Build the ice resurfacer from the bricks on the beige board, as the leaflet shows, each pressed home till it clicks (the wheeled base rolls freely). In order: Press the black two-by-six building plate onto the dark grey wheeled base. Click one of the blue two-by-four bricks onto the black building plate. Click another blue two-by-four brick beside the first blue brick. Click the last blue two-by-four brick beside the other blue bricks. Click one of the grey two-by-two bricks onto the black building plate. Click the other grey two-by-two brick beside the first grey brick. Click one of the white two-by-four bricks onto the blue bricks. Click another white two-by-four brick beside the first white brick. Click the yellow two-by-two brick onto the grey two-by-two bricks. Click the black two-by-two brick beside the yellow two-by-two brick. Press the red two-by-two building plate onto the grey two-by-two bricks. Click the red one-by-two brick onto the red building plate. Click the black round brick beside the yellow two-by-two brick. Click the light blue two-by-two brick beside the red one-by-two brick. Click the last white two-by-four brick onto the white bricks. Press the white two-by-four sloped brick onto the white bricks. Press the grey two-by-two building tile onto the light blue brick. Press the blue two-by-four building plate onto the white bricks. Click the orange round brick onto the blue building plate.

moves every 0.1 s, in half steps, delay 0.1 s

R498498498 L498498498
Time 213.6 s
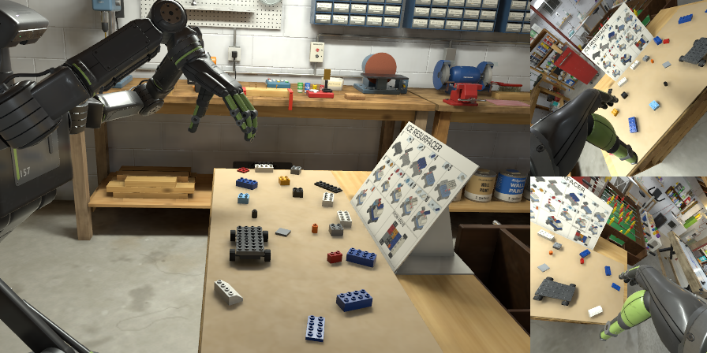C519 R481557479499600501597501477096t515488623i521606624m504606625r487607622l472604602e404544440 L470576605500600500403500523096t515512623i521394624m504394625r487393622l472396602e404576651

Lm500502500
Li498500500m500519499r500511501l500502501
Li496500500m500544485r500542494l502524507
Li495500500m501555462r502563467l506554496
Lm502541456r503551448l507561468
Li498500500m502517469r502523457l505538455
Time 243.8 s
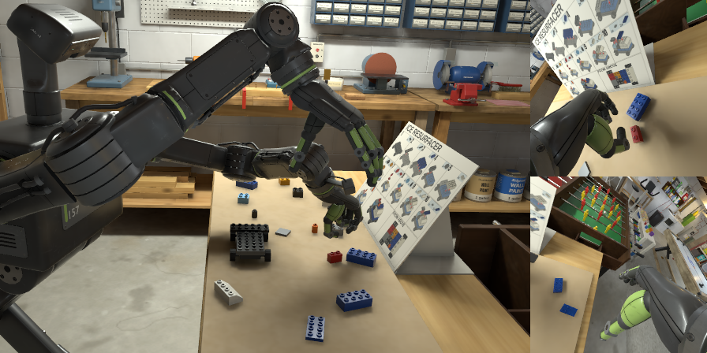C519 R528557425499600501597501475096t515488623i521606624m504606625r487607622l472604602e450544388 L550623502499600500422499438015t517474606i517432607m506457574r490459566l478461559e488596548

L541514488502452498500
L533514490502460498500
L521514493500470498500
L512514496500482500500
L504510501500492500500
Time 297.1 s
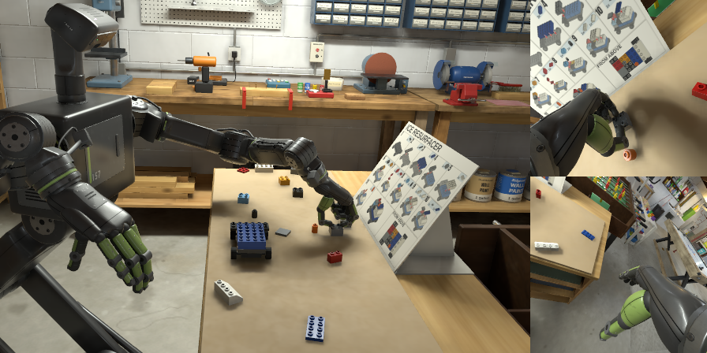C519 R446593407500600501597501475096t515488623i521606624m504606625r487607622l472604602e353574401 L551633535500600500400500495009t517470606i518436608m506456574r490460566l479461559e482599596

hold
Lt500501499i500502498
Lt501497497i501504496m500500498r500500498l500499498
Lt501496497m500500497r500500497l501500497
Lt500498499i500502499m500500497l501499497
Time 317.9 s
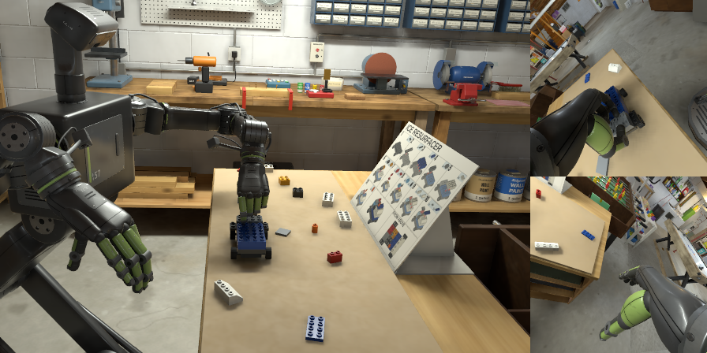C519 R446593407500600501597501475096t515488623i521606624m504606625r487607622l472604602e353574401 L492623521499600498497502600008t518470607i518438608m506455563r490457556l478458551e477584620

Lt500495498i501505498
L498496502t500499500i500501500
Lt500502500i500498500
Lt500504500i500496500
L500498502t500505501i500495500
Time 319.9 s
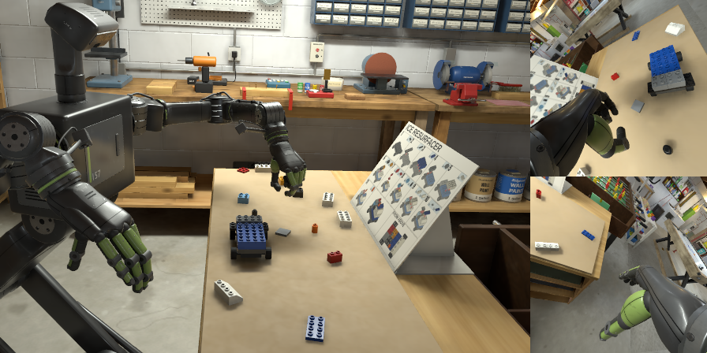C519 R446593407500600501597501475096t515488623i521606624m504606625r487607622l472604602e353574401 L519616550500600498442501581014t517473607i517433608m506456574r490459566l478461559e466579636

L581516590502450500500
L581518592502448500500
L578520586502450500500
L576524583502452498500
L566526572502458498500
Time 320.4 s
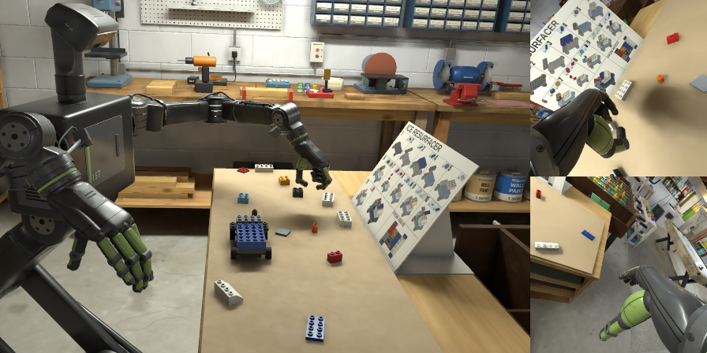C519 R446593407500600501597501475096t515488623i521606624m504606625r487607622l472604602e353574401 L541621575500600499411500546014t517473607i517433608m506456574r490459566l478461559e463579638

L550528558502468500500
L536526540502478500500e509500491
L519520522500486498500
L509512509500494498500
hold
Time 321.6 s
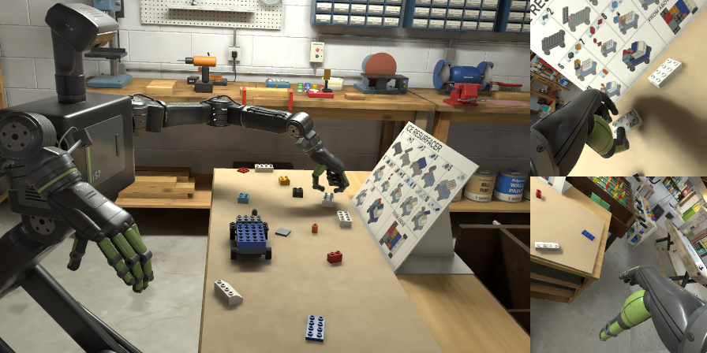C519 R446593407500600501597501475096t515488623i521606624m504606625r487607622l472604602e353574401 L554629588500600500402500519014t517473607i517433608m506456574r490459566l478461559e466581636

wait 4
L498508498500502500500
L498520498500504500500
L498518500500504500500
L498510500
hold
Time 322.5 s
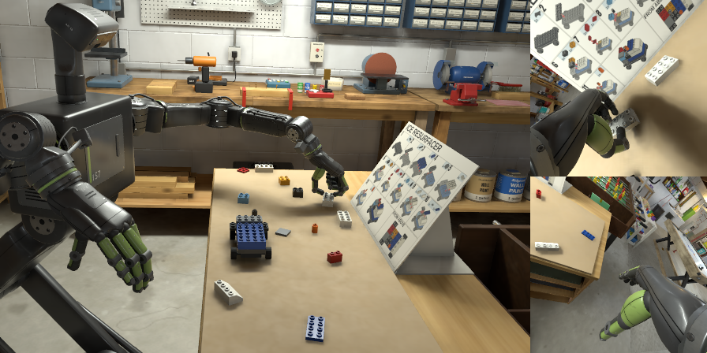C519 R446593407500600501597501475096t515488623i521606624m504606625r487607622l472604602e353574401 L553632588500600500402500522014t517473607i517433608m506456574r490459566l478461559e465582636

hold
hold
Lt500495499i500505500
hold
Lt500496500i500505500
Lt500501500i500501500
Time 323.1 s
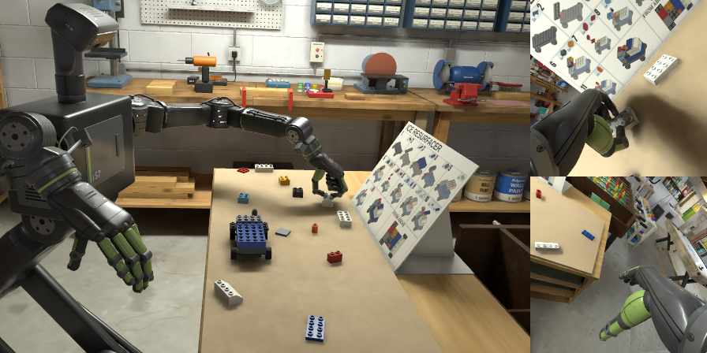C519 R446593407500600501597501475096t515488623i521606624m504606625r487607622l472604602e353574401 L553633588500600500402500522009t517470606i518436608m506456574r490459566l478461559e465582636

Lt500500499i500503498m500500499r500500499
Lt500496498i501506497m500500497r500500497l501500497
Lt501493497i502508496
Lt501495498i501505498m500500497r500500497
Lt500498499i500503499m500500497r500500497l500500498
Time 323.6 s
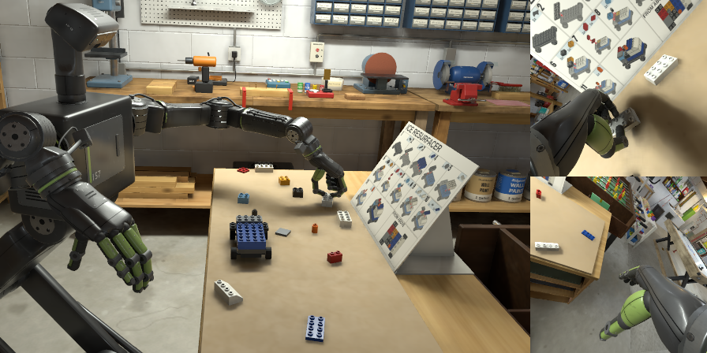C519 R446593407500600501597501475096t515488623i521606624m504606625r487607622l472604602e353574401 L553633588500600500402500522008t517470606i518438607m506456572r490460564l479461557e465582636

Lt500498499i500503499m500500497l500500498
Lm500500497r500500497l500500498
Lm500500497l500499498
hold
Lm500499498r500499499l500499499
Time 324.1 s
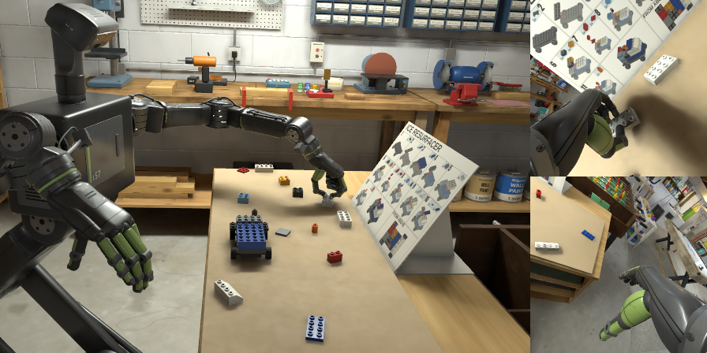C519 R446593407500600501597501475096t515488623i521606624m504606625r487607622l472604602e353574401 L553633588500600500402500522008t517469606i518438608m506456567r490460560l479460554e465582636

hold
L500500502
hold
hold
L498488502
L498472500
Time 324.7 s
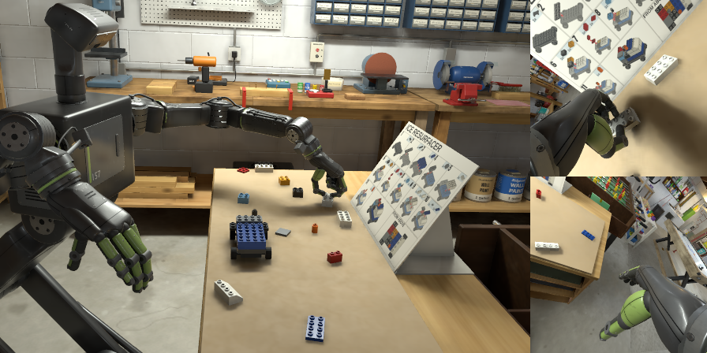C519 R446593407500600501597501475096t515488623i521606624m504606625r487607622l472604602e353574401 L553633588500600500402500522008t517469606i518438608m506455565r490459559l478459553e465582636

L498454498
L493448491
L478452469500498500500
L460458445500494500500
L445464423500492500500
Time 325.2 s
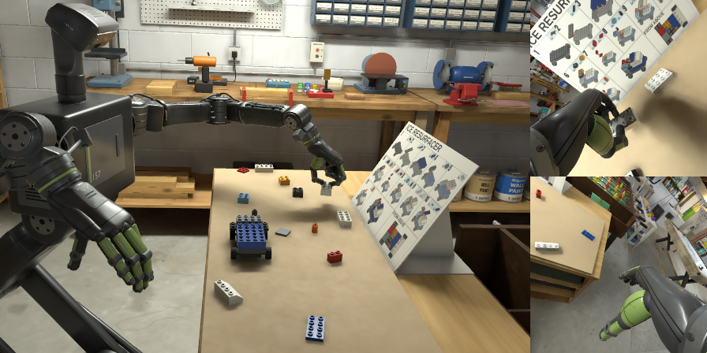C519 R446593407500600501597501475096t515488623i521606624m504606625r487607622l472604602e353574401 L550622583500600500402500521008t517469606i518438608m506455565r490459559l478459553e466579636

L435470410500492500500t500498498i501504498r499499499l500500499
L431474404500492500500t500497498i501505498m500500499l500499499e521486477
L433478404500492502500t500496498i501506497m500500498r500499498l500499498e528482468
L433482404500492502500t500495498i501507497r500499498
L431486404500492502500t500494497
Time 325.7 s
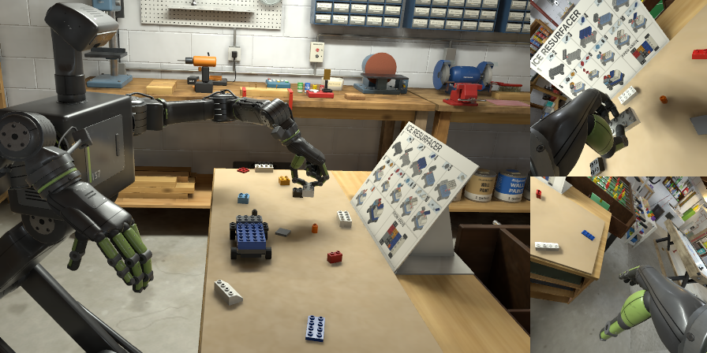C519 R446593407500600501597501475096t515488623i521606624m504606625r487607622l472604602e353574401 L533614559500600500401500513008t517469606i518438608m506455564r490458557l478458552e470576631

L431484404500492500500i502508496
L430486402500492500500t501492496i502509496
L431490404500492500500
L431492404500490500500e538486410
L431494406498490502500e533486403
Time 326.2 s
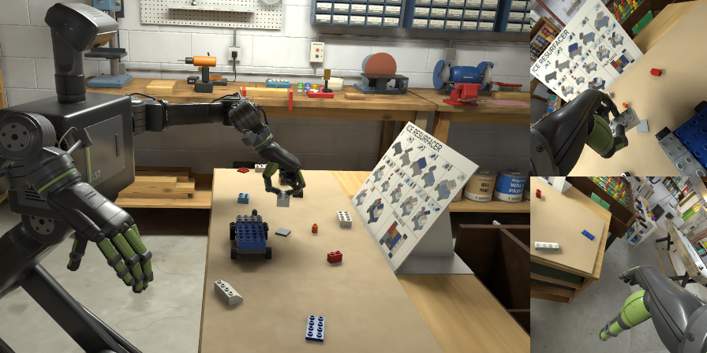C519 R446593407499600501597501475096t515488623i521606624m504606625r487607622l472604602e353574401 L514611533501600500400501505008t518469607i518438608m506455563r490457556l478458551e481575613

L431496406498492502500e527484398
L433500410500492500500e519466399
L440502417500492500500e509448400
L451506432500494500500e499442415
L463512448498496500500e495462434
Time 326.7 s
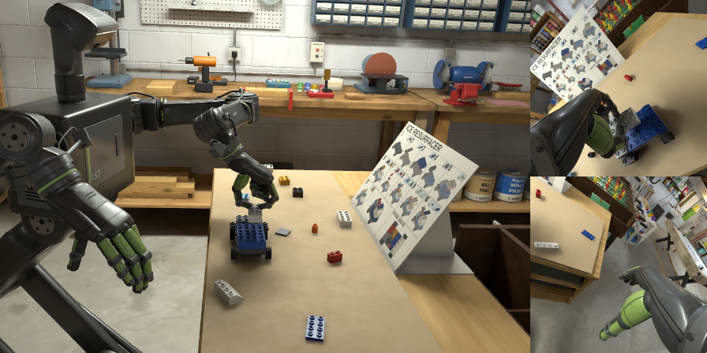C519 R446593407500600501597501476096t515488623i521606624m504606625r487607622l472604602e353574401 L497612508500600500400500497008t518469607i518438608m506455563r490457556l478458551e487567586

L476516471
L488512485t500495498i500507497
L496508497500500500500t500497499i500505498
Lm500500501r500500501l501500501
L498498502t500497498
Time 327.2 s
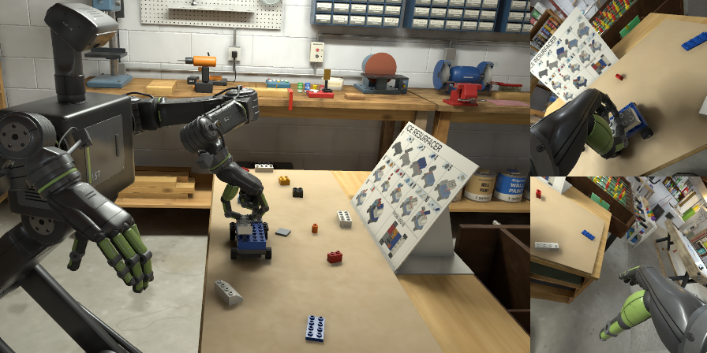C519 R446593407500600501597501476096t515488623i521606624m504606625r487607622l472604602e353574401 L492615502500600500400500496008t517470607i518438608m506455563r490457556l478458551e486563576

hold
hold
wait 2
L499498504
hold
hold
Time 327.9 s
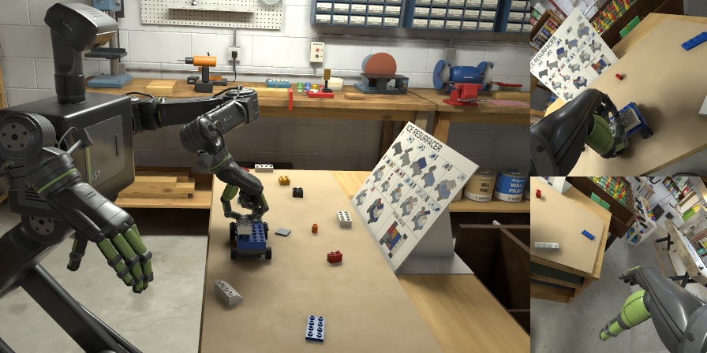C519 R446593407500600501597501475096t515488623i521606624m504606625r487607622l472604602e353574401 L492615502500600500400500496008t517469607i518438608m506455564r490457557l479458552e486563576

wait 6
L500506502500498502500
L502514500
L502516500
L500510502
L498508502
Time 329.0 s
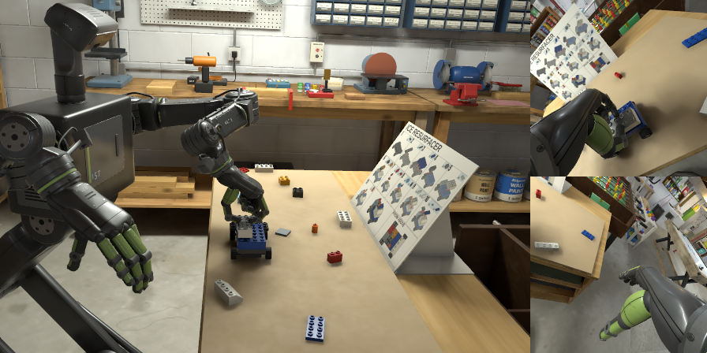C519 R446593407500600501597501475096t515488623i521606624m504606625r487607622l472604602e353574401 L492618502499600500400499495008t517469607i518438608m506455564r490457557l479458552e487565576

L498506502
L500504502
Lt500496498m500500501l500501501
Li501506497
Lt500495498i501507497m500500499r500500499l500500499
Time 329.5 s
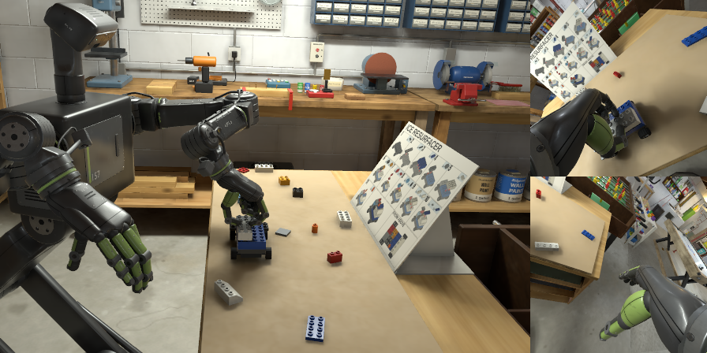C519 R446593407500600501597501475096t515488623i521606624m504606625r487607622l472604602e353574401 L492619502499600500400499495008t517469607i518438608m506455564r490457557l479459552e487566576

Lt500494497
Lt500493497i501508496
Lt501492496i502509495r500499499
Li502509496
Lm500500499
L499510504
L499518504
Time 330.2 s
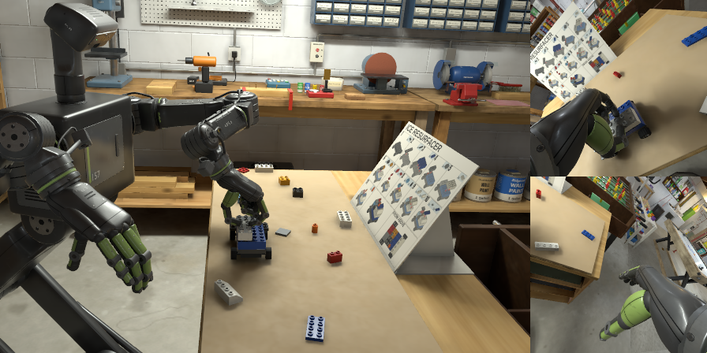C519 R446593407500600501597501475096t515488623i521606624m504606625r487607622l472604602e353574401 L492619502499600500400499495008t518469607i518438608m506455563r490457556l478459551e487566576

L501524504
L501530504
L501534504
L501534504
L501534506
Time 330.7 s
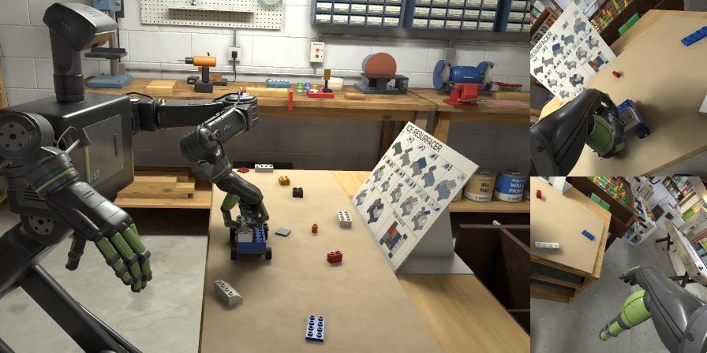C519 R446593407500600501597500475096t515488623i521606624m504606625r487607622l472604602e353574401 L492621502501600499400500495008t518469605i518437607m506455562r490457556l478459551e487567576

L501530506503498504500
L501512506
L501494506
L501492504
hold
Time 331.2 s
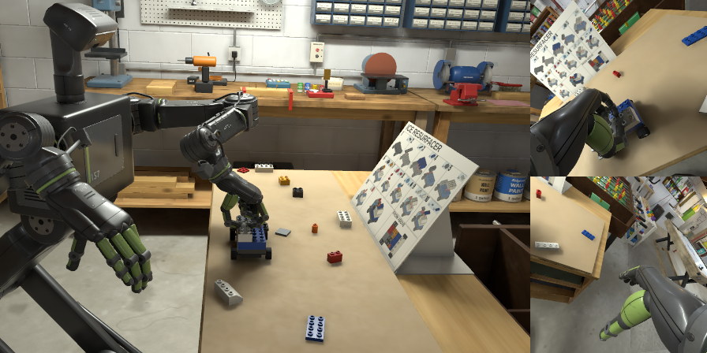C519 R446593407500600501597501475096t515488623i521606624m504606625r487607622l472604602e353574401 L492620502500600499400500494008t518469606i518438608m506455562r490457556l478459551e487567576

Lt500494497i501506497
L498496502t500496498i500504498
Lm500500501r500501501
Lm500500502l500500501
L500496502
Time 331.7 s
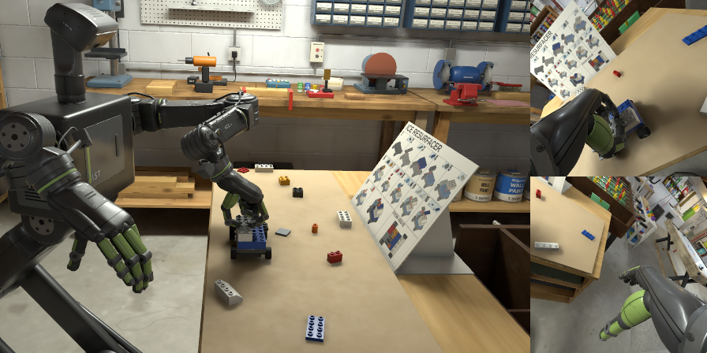C519 R446593407500600501597501475096t515488623i521606624m504606625r487607622l472604602e353574401 L492620502499600500400499494008t518469607i518438608m506455563r490457556l478459551e487567576

hold
hold
L498496502
hold
hold
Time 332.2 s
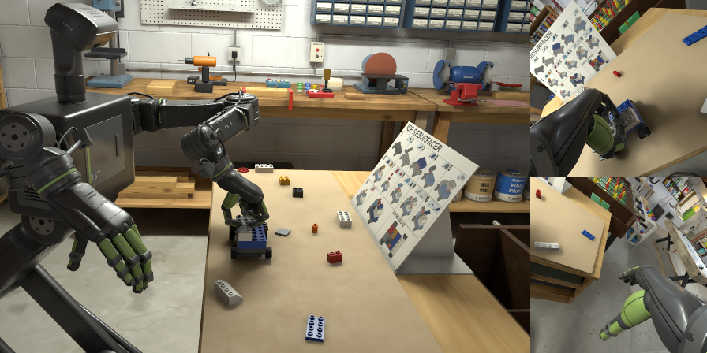C519 R446593407500600501597501475096t515488623i521606624m504606625r487607622l472604602e353574401 L492620502499600500400499494008t518469607i518438608m506455564r490458557l478459552e487567576

hold
hold
Lt500498499i500503499
L498496502t500499500i500501500
Lt500502500i500498500
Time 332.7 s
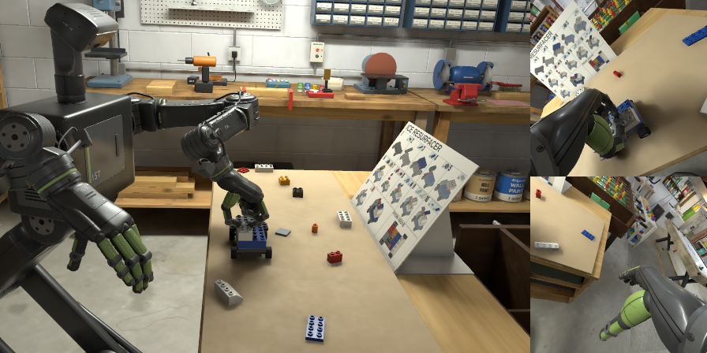C519 R446593407500600501597501475096t515488623i521606624m504606625r487607622l472604602e353574401 L492620502499600500400499494008t518469607i518438608m506455564r490458557l478459552e487567576

Lt500504500i500496500
Lt500505500i500495499
Lt500503500m500501504r500502502l500500501
Li499498500m500500506r500501504l501503503
Lt499499499m500500506l501502504
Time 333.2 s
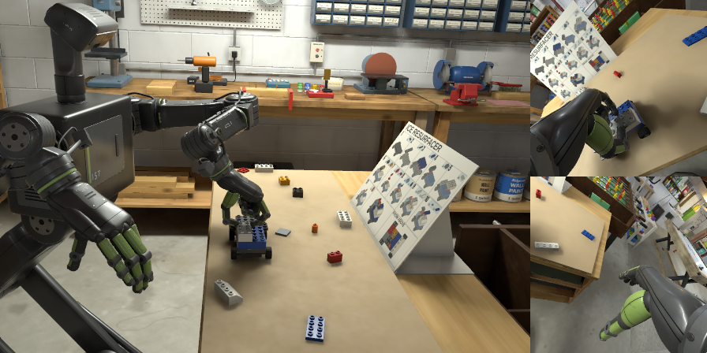C519 R446593407500600501597501475096t515488623i521606624m504606625r487607622l472604602e353574401 L492619502499600500400499494015t518474607i518433608m506456565r490458558l478459552e487566576

L500492502m500500505r500500502l500501502
L500480502m500501504r500500502l500500502e498482498
L507472509r500500502
L523470521r500500502l501500502
L545476538500502500500r500500502
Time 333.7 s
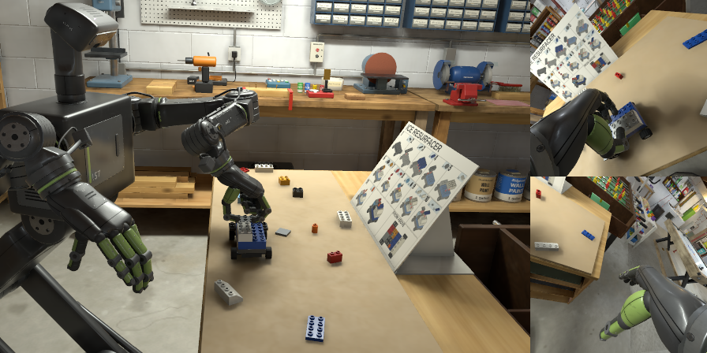C519 R446593407500600501597501476096t515488623i521606624m504606625r487607622l472604602e353574401 L493616502499600500400499494014t517473606i517433608m506457573r490459562l478461556e486564577

L570484557r500500502l500500502
L586494569500502500500r500500502l500500502
L591502575500504500500
L591508575r500501501e489508570
L588510573r500501501e488506560
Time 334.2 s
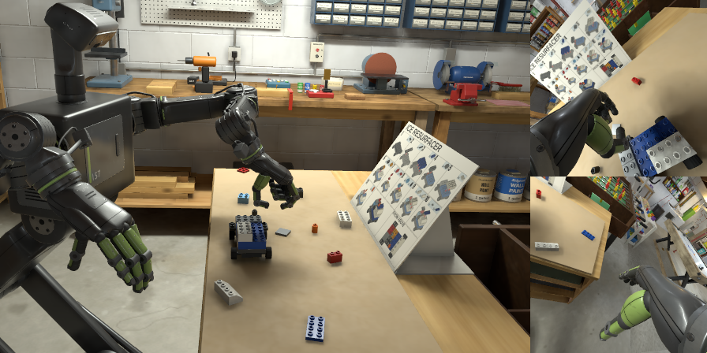C519 R446593407500600501597501476096t515488623i521606624m504606625r487607622l472604602e353574401 L512613517499600500400499496014t517473606i517433608m506457574r490459565l478461559e486564594

L588512571500502498500
L590516573
L590520573500502498500
L588522571
L584526569500502500500e493514521
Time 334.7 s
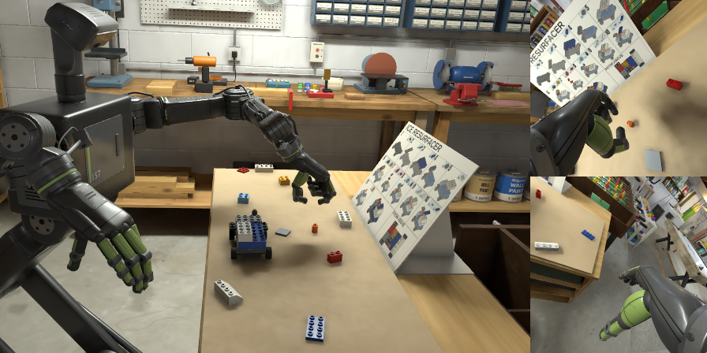C519 R446593407500600501597501475096t515488623i521606624m504606625r487607622l472604602e353574401 L537617536499600500400499498014t517473606i517433608m506457574r490460566l478461559e483568608

L579528564500504500500
L570528557
L554528545
L536526531
L518520516
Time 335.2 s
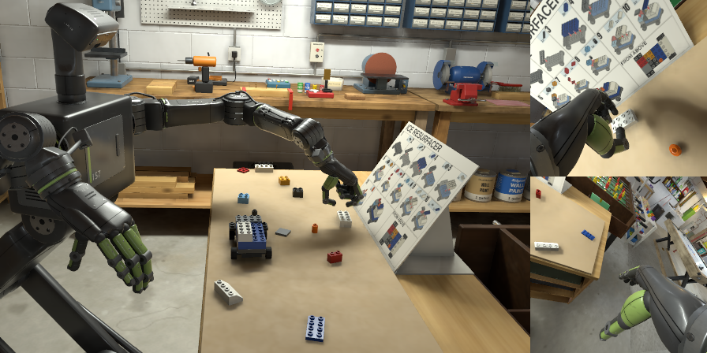C519 R446593407500600501597501475096t515488623i521606624m504606625r487607622l472604602e353574401 L557625551499600501400499500014t517473606i517433608m506457574r490460566l478461559e482573610

L507512507
L500504502500500498500
hold
hold
hold
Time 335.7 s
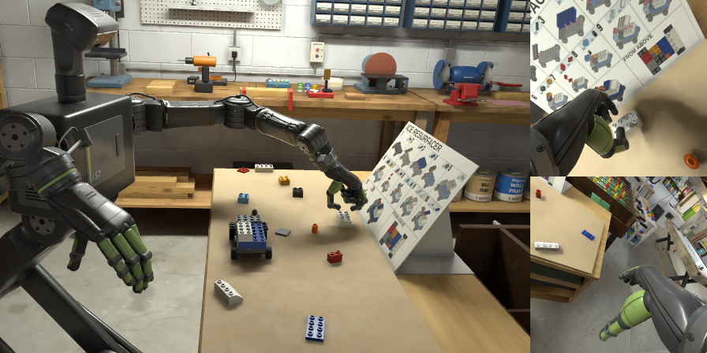C519 R446593407500600501597501475096t515488623i521606624m504606625r487607622l472604602e353574401 L560629553500600500400500501014t517473606i517433608m506457574r490460566l478461559e482575610

hold
L498498502
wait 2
L498510500498504500500
L496522499498506500500
L496520501500504500500
L498510502
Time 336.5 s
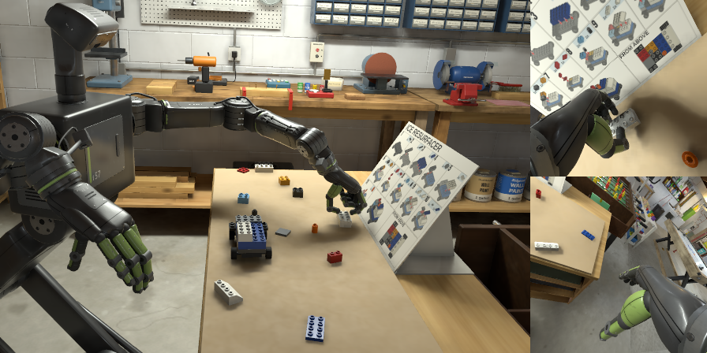C519 R446593407500600501597501475096t515488623i521606624m504606625r487607622l472604602e353574401 L560632553499600500400499503014t517473606i517433608m506457574r490460566l478461559e482576610

hold
hold
hold
Lt501495500i501506499
hold
Li501505500
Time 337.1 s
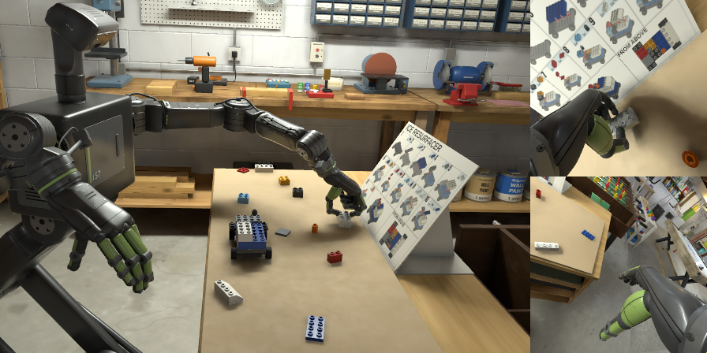C519 R446593407500600501597501475096t515488623i521606624m504606625r487607622l472604602e353574401 L560633553500600500400500503012t517472606i517434608m506457574r490460566l478461559e482577610

Li500505500
Lt500501499i500502499
Lt500498498i501504497m500500498r500499498l500500498
Lt500497498i501504497m500500497r500500497l501500497
Lt500498499i500502499m500500497
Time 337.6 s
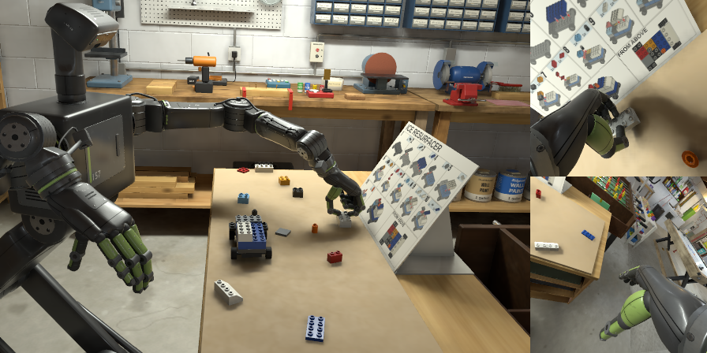C519 R446593407500600501597501475096t515488623i521606624m504606625r487607622l472604602e353574401 L560633553500600500400500503008t518470606i518438607m507457573r490460565l478461558e482577610

Lm500500497r500500497l501499498
Lm500500497r500500497l500500498
Lt500498499i501505499m500500497l500500498
Lm500500497r500500497l500500498
hold
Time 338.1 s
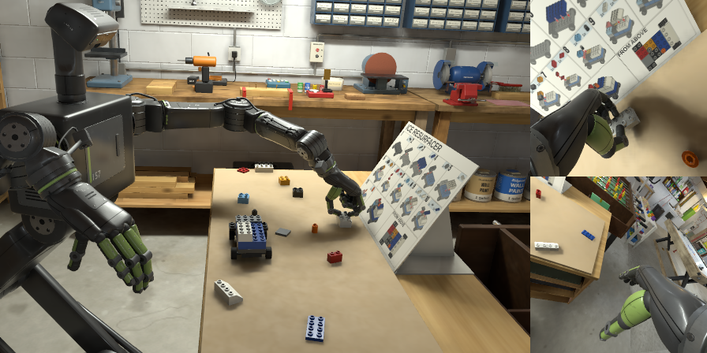C519 R446593407500600501597501475096t515488623i521606624m504606625r487607622l472604602e353574401 L560633553500600500400500503008t518470606i518438608m507457568r490460561l479460555e482577610

L498490502
L498478502m500499499r499499499l500499499
L498462500e500480502
L494450499e498472502
L480444487
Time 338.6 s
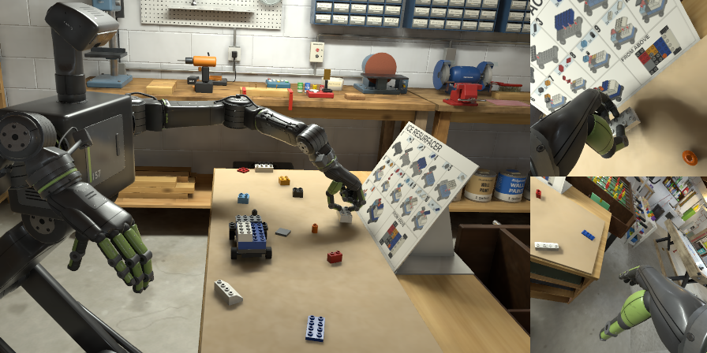C519 R446593407500600501597501475096t515488623i521606624m504606625r487607622l472604602e353574401 L560627553500600500400500503008t518470607i518438609m507456566r490459558l478459553e482575610

L457448467500498500500
L438452446500496500500
L425458433500496500500t500497498i501505497r500499499
L414464427500496500500t500496498i501506497m500500499l500500499e505474479
L412468427500496500500t500495498m500499498l500499499e506472473
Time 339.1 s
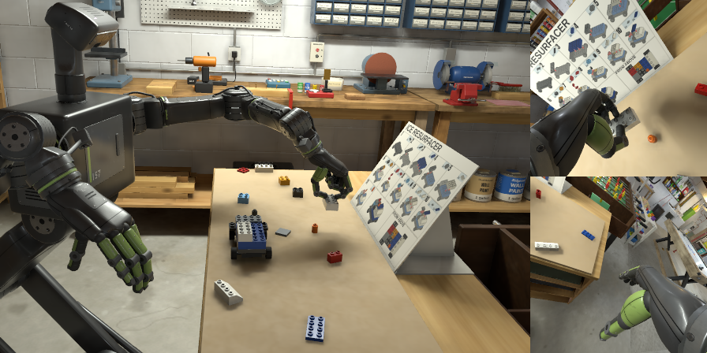C519 R446593407500600501597501475096t515488623i521606624m504606625r487607622l472604602e353574401 L545615540500600500400500501008t518470607i518438608m507456566r490459558l478459553e482569609

L411474425500496502500i501507496r500499498l500499499e511476458
L412478427500494502500t500494497i501508496e511478450
L411480425t500493496i502509495m500500499r500499499
L411482425500496500500l500500499
L414488429500496500500t500492496i502510495
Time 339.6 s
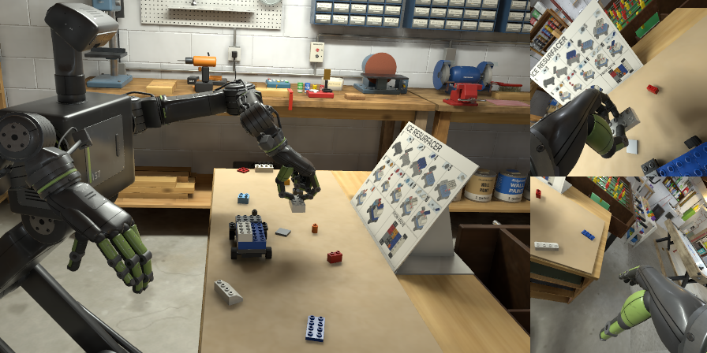C519 R446593407500600501597501475096t515488623i521606624m504606625r487607622l472604602e353574401 L521609520500600500400500497008t518470607i518438608m507455563r490457556l478458552e485562598

L418492430498496500500t500493497i501509496
L430500441500496502500t500494497i501508496e503490433
L441508453500496502500t500495498i501507497
L460512469t500494497i502508496
L478516485t500496498i501505497l501500500
